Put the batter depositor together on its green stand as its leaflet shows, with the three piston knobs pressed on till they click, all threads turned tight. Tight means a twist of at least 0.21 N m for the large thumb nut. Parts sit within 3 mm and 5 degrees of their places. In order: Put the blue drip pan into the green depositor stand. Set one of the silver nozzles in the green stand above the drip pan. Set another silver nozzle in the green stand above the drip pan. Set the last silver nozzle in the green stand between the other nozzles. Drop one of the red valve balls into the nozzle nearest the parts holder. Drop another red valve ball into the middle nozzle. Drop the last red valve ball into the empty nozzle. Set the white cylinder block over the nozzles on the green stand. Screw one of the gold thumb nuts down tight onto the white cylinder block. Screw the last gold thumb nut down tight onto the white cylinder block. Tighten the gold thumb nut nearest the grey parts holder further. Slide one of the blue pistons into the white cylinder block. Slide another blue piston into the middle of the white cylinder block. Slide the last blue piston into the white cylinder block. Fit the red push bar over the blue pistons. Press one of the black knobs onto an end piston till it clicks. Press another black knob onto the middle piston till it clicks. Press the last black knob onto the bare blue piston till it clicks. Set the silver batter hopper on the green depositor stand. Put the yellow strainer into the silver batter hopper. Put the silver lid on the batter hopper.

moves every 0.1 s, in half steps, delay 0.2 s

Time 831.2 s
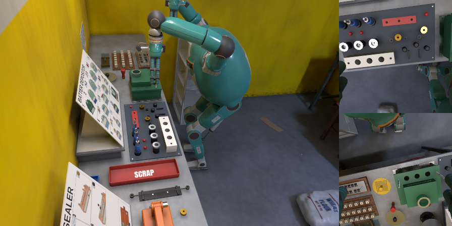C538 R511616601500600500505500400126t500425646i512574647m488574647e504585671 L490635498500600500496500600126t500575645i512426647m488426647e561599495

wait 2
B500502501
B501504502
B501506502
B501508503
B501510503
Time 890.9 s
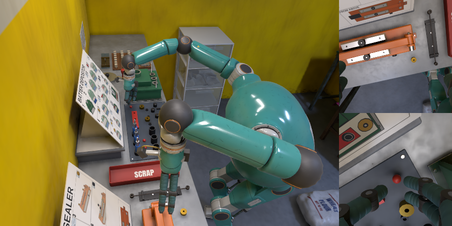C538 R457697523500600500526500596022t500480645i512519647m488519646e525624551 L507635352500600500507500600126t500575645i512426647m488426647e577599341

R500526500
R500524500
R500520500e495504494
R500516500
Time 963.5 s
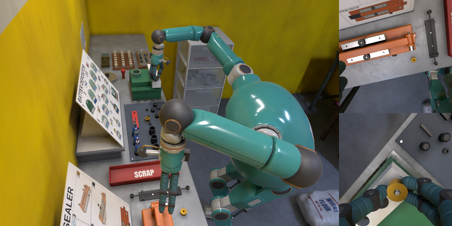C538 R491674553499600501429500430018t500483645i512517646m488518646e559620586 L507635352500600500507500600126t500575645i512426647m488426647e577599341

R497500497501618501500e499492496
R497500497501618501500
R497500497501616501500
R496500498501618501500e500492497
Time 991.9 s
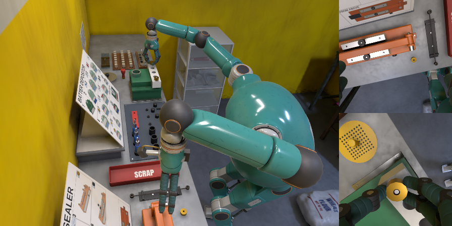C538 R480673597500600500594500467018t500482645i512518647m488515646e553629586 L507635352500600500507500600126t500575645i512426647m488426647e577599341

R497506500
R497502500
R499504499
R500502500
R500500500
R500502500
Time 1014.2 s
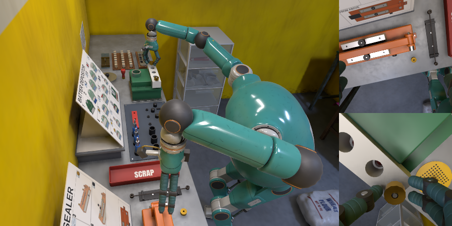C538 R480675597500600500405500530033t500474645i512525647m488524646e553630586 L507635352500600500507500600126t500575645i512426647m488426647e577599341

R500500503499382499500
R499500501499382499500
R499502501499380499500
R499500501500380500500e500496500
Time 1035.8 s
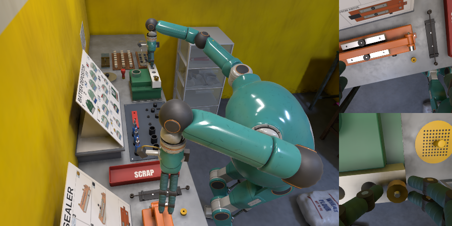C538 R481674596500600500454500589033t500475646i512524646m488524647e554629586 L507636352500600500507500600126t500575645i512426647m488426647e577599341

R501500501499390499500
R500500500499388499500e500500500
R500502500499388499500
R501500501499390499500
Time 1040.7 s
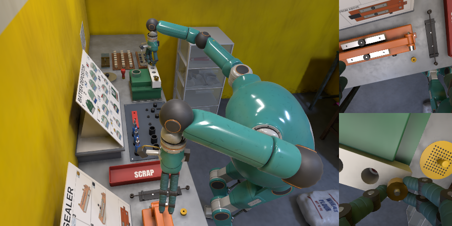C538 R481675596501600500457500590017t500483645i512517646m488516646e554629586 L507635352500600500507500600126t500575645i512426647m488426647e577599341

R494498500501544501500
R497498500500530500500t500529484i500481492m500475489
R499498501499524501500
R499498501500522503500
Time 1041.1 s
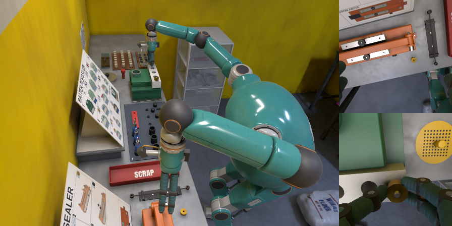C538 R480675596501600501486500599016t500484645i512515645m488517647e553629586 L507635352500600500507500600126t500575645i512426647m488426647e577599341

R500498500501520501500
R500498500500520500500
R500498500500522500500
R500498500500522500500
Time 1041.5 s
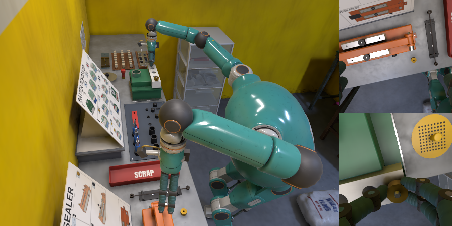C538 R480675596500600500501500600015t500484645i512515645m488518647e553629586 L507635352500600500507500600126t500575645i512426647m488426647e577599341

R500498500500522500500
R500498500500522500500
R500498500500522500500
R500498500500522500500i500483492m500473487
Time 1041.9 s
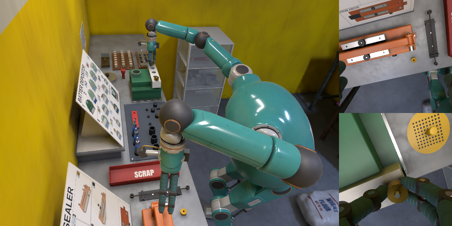C538 R480675596500600500516500599015t500484645i512514645m488518647e553629586 L507635352500600500507500600126t500575645i512426647m488426647e577599341

R501498501500522500500
R500500500500496500500
hold
hold
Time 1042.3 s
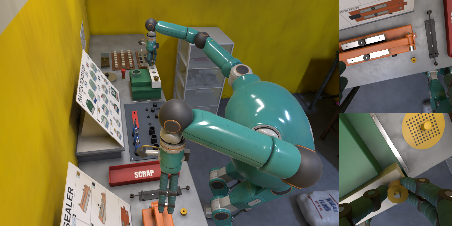C538 R480675596501600500529500596015t500484645i512514645m488518647e553630586 L507635352500600500507500600126t500575645i512426647m488426647e577599341

hold
hold
hold
hold
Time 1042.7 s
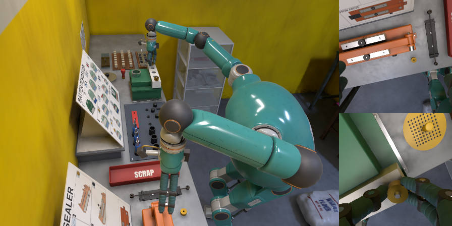C538 R480675596501600500523500597015t500484645i512514645m488518647e553630586 L507635352500600500507500600126t500575645i512426647m488426647e577599341

hold
hold
hold
Rt500521490i500488495m500480492
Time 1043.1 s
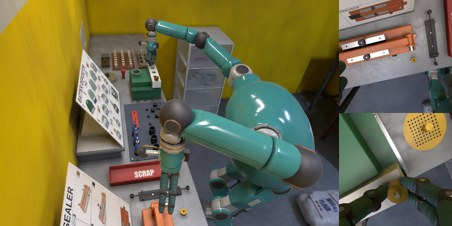C538 R480675596501600500524500597015t500484645i512514645m488518647e553630586 L507635352500600500507500600126t500575645i512426647m488426647e577599341

Rt500506498i500496499m500494498
R500498500t500499500i500501500m500501500
Rt500498500i500502500m500502500
Rt500497500i500503500m500503500
Rt500496500i500504500m500504500
Rt500493500i500508500m500506499
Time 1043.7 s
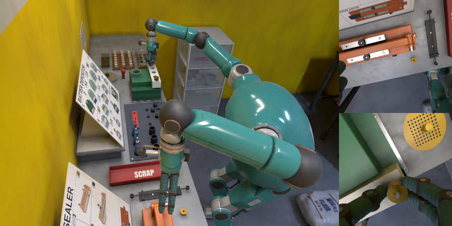C538 R480674596501600500524500597021t500481645i512517646m488521647e553630586 L507635352500600500507500600126t500575645i512426647m488426647e577599341

Ri500509500
Ri500506501m500502500
hold
hold
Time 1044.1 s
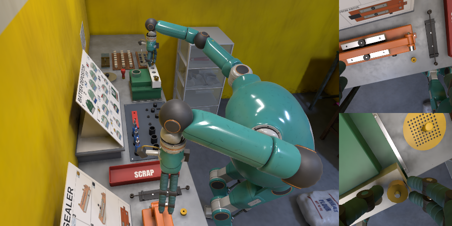C538 R480674596500600500524500597034t500474645i512525646m488526646e553630586 L507635352500600500507500600126t500575645i512426647m488426647e577599341

Ri500499500
R500496500
R500476500
R500456494500492500500
R504452478500462500500
R509460462500428500500
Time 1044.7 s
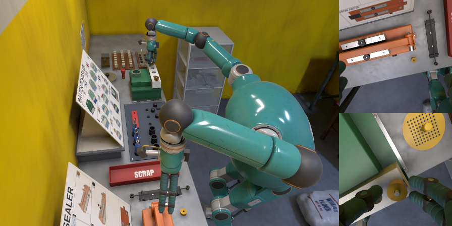C538 R480670596500600500522500598035t500474645i512525647m488526647e552628585 L507635352500600500507500600126t500575645i512426647m488426647e577599341

R510472458499410499500
R509482456499402499500e511492503
R509490456499400499500e511490503
R510492458497400500500
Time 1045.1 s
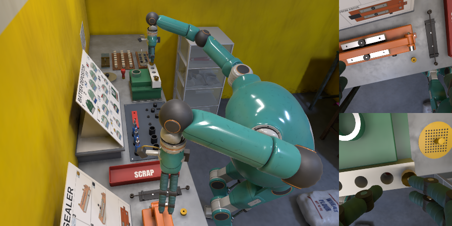C538 R482663588500600500469500595035t500474645i512525647m488526647e554626586 L507635352500600500507500600126t500575645i512426647m488426647e577599341

R509492459497400500500
R509492462499400499500
R507494463499400499500
R507496463499400499500
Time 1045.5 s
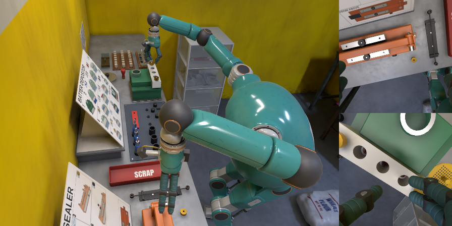C538 R484661579500600500412500548035t500474645i512525647m488526647e556625586 L507635352500600500507500600126t500575645i512426647m488426647e577599341

R509498462499400499500e503496500
R509498462499400499500
R509498462499400499500
R509500462499400499500
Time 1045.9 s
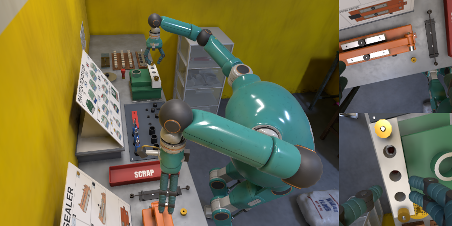C538 R486661571500600500403500475035t500474645i512525647m488526647e556625586 L507636352500600500507500600126t500575645i512426647m488426647e577599341

R507502461499400499500
R509504459499400499500e499500499
R509508456499400499500e499500499
R509516456500402500500e497504500
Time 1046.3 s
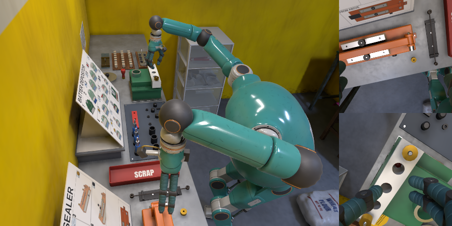C538 R488661562500600500455500411035t500474645i512525647m488526647e555626586 L507635352500600500507500600126t500575645i512426647m488426647e577599341

R509530462500408500500
R507540472499422499500
R503542486499454499500
R500538494
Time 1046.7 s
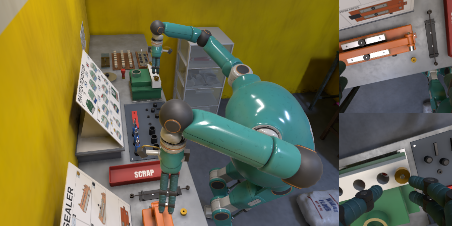C538 R490665554500600501514501401035t500474645i512525647m488526647e555628587 L507635352500600500507500600126t500575645i512426647m488426647e577599341

R500530500
R500522500
R501512501500500500500
hold
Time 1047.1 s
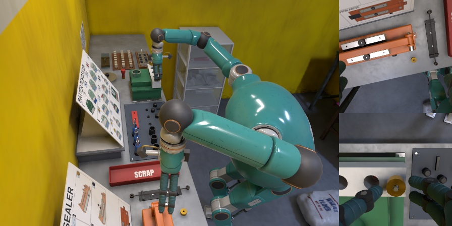C538 R490673553500600500527500404035t500474645i512525647m488526647e555630587 L507635352500600500507500600126t500575645i512426647m488426647e577599341

hold
Ri500499500m500498500
Rt500504501i500495500m500494500
R500500500500502500500
R500500500500504500500t500504500i500495500m500494500
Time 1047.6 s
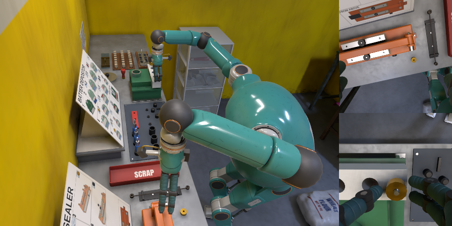C538 R491674553500600500527500404034t500474645i512525647m488525647e555631588 L507635352500600500507500600126t500575645i512426647m488426647e577599341

Rt500506500i500495500m500494500
R500500500500502500500t500506500i500495500m500494500
R500500500500504500500t500505500i500495500m500494500
R500500500500506500500t500501499i500499499m500498499
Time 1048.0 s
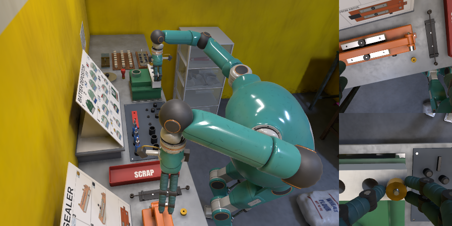C538 R491674553500600500525500403022t500480646i512519647m488518647e555631588 L507635352500600500507500600126t500575645i512426647m488426647e577599341

R500500500500508500500t500513495i500491497m500490496
R500500500500516500500t500524489i500483493m500481492
R500500500500528500500t500532482i500476489m500475488
R500500500500558500500t500530483
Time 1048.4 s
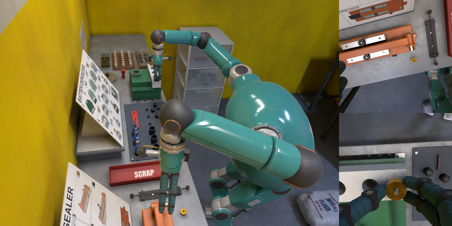C538 R491674553500600500518500402017t500482645i512517646m488516647e555631588 L507635352500600500507500600126t500575645i512426647m488426647e577599341

R500498500501586501500t500530483e503494500
R501498499501600501500
R500498497500598503500
R500498497500570500500
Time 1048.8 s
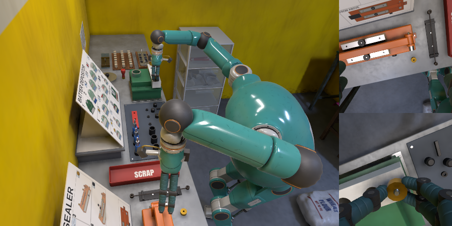C538 R491674553500600500463500407015t500483645i512516646m488515646e556630588 L507635352500600500507500600126t500575645i512426647m488426647e577599341

R499498499500540500500
R499498499500526500500e501492499
R499498499500522500500
R500500500500496500500
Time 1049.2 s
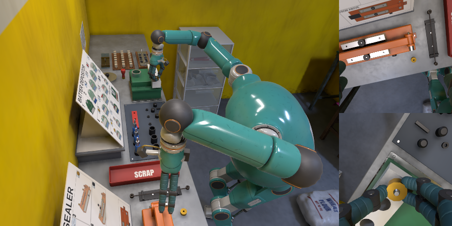C538 R491674553500600500433500426015t500483645i512516646m488515646e556629588 L507635352500600500507500600126t500575645i512426647m488426647e577599341

hold
hold
hold
hold
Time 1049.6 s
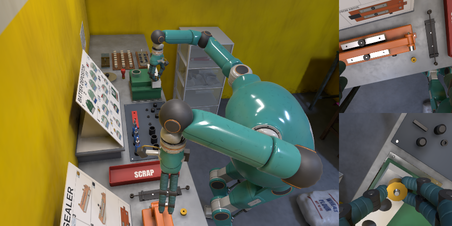C538 R491674553500600500433500426015t500483645i512516646m488515646e556629588 L507635352500600500507500600126t500575645i512426647m488426647e577599341

R499500499500494500500
R499500499500488500500
hold
hold
R500500500500488500500
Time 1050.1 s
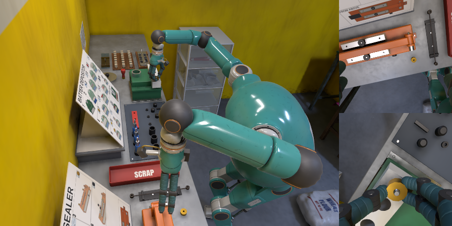C538 R491674553500600500437500422015t500483645i512516646m488515646e556629588 L507635352500600500507500600126t500575645i512426647m488426647e577599341

R499500499500478500500
R499500499501484499500
hold
hold
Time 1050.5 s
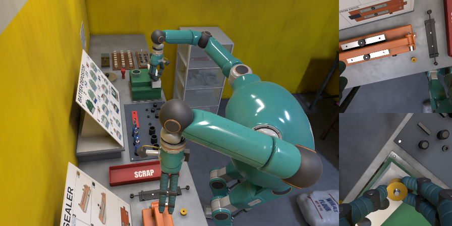C538 R491674553500600500444500417015t500483645i512516646m488515646e556630588 L507635352500600500507500600126t500575645i512426647m488426647e577599341

R500500500500510500500
R500500500500524500500
R499500499500530500500
R499500499500528500500
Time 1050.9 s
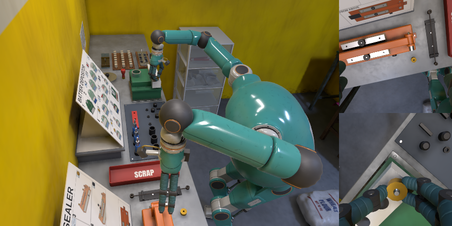C538 R491674553500600500440500420015t500483645i512516646m488515646e556630588 L507635352500600500507500600126t500575645i512426647m488426647e577599341

R499500499500518500500
hold
hold
Rt500523489i500483493m500482492
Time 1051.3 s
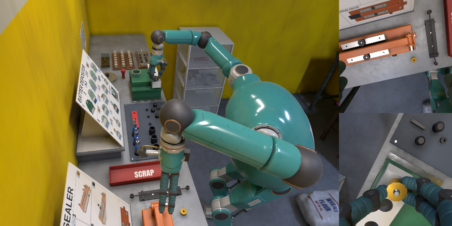C538 R491674553500600500428500430015t500483645i512516646m488515646e556630588 L507635352500600500507500600126t500575645i512426647m488426647e577599341

Rt500508497i500494498m500494498
Rt500499500i500501500m500501500
R500500500t500498500i500502500m500502500
R500500500t500498500i500504500m500503500
Rt500497500i500505500m500504500
Rt500493500i500508500m500509500
Rm500507500
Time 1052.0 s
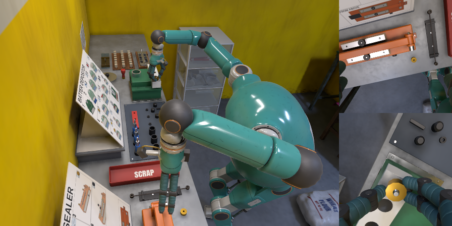C538 R491674553500600500428500431022t500479645i512519646m488518646e556630588 L507635352500600500507500600126t500575645i512426647m488426647e577599341

Rt500496500
Rt500499500i500501501
hold
hold
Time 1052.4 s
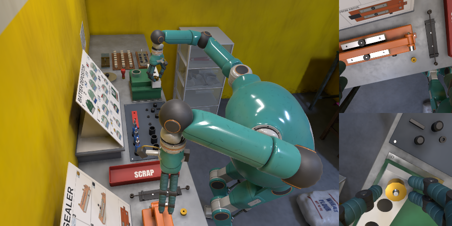C538 R491674553500600500428500431035t500473645i512525647m488525647e556630588 L507635352500600500507500600126t500575645i512426647m488426647e577599341

R500496500
R500476500
R499456496
R493450471500504500500
R484454441500506500500
R475474408500510500500
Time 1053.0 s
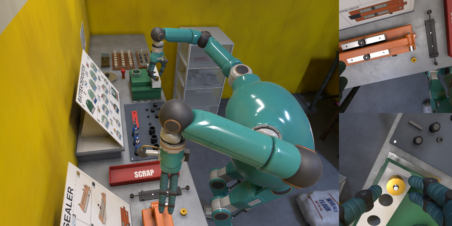C538 R491668552500600500427500431035t500473645i512525647m488525647e554628586 L507635352500600500507500600126t500575645i512426647m488426647e577599341

R468494385501514501500
R465506374501516501500e426498432
R466514371500518500500e430494424
R467518373500518500500
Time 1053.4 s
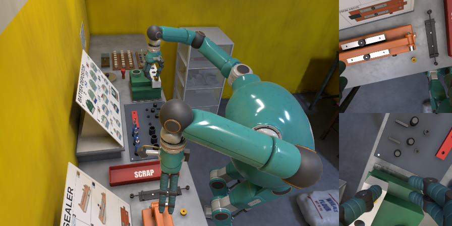C538 R485663531500600500422500438035t500473645i512525647m488525647e539627574 L507635352500600500507500600126t500575645i512426647m488426647e577599341

R465522374499518501500
R465526374499518501500
R468528377500518503500
R471530383500516503500e459504402
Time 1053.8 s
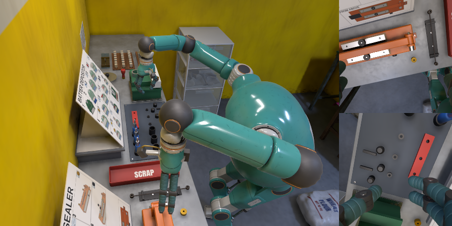C538 R477668500501600500413501451035t500473645i512525647m488526647e526628554 L507635352500600500507500600126t500575645i512426647m488426647e577599341

R472532396499514501500
R477532416499510501500
R484532436499506501500
R489532459501504501500
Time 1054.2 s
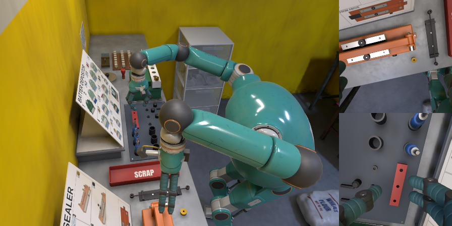C538 R472674479500600500409501460035t500473645i512525647m488526647e518630534 L507635352500600500507500600126t500575645i512426647m488426647e577599341

R493530474501504501500
R496518487
hold
hold
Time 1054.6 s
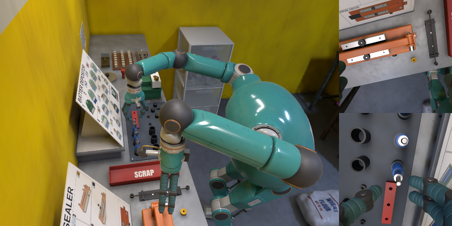C538 R470681470500600501407501463035t500473645i512525647m488526647e517633528 L507635352500600500507500600126t500575645i512426647m488426647e577599341

hold
R500506500t500502500i500498500m500499500
R500510500t500509498i500493498m500494499
R500512500t500503499i500497499m500498499
R500514500497498500500t500509497i500492498m500492498
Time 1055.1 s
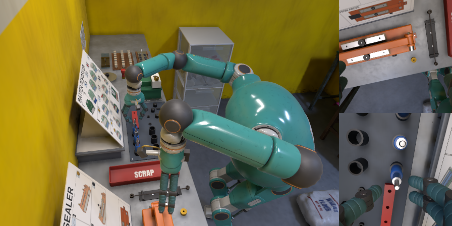C538 R470682470500600501407500463031t500476645i512523647m488524646e517633528 L507635352500600500507500600126t500575645i512426647m488426647e577599341

R500516500t500497501i500502501m500501501
R499516501
R500520500
R500528500t500498501
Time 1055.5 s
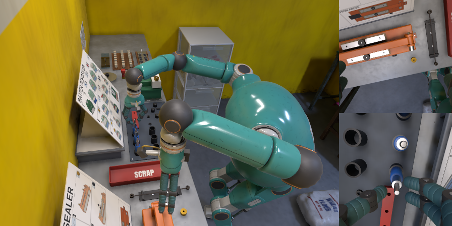C538 R470685470500600499408500462024t500479644i512520646m488521646e517635529 L507635352500600500507500600126t500575645i512426647m488426647e577599341

R500532500
R500530500e499508501
R500526500
R500520500
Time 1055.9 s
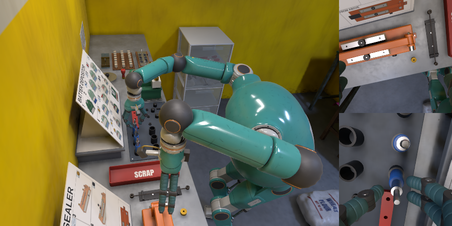C538 R470691470500600499408500462030t500476646i512522647m488523647e516638529 L507636352500600500507500600126t500575645i512426647m488426647e577599341

R500512500
hold
hold
hold
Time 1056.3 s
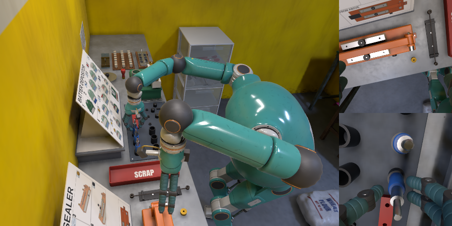C538 R470694470500600499408500462030t500476646i512522647m488523647e516639530 L507635352500600500507500600126t500575645i512426647m488426647e577599341

Rt500505500i500495500m500495500
hold
Rt500505500i500495500m500494500
Rt500505500i500495500m500494500
Rt500505500i500495500m500494500
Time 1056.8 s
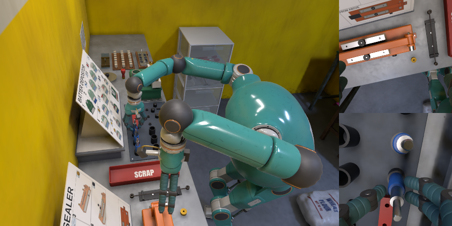C538 R470694470500600499408500462021t500480646i512518647m488518647e516639530 L507635352500600500507500600126t500575645i512426647m488426647e577599341

Rt500501500i500494500m500494500
Rt500503499i500497499m500498499
Rt500508497i500495498m500495498
Rt500513495i500493497m500493497
